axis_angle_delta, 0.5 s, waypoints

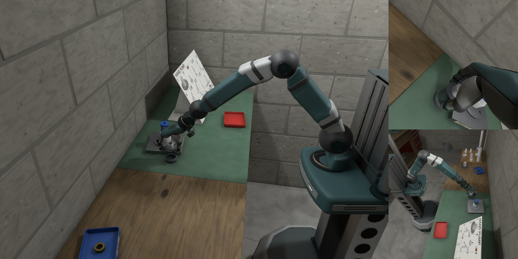R 678 -133 819, 4 -1 -100, 97 -23 4, 47, tips 16 16 124, 22 76 125, 3 79 126. Base. Camera 566 937 1572, 1 -85 -52, -100 -1 0

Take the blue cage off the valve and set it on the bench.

position: 0.0 0.0 0.6; gripper: 6.0; thumb: 0.0 -0.7 0.0; index: 0.0 0.9 0.0; middle: 0.1 0.6 0.0
base: 0.0 0.0 0.0
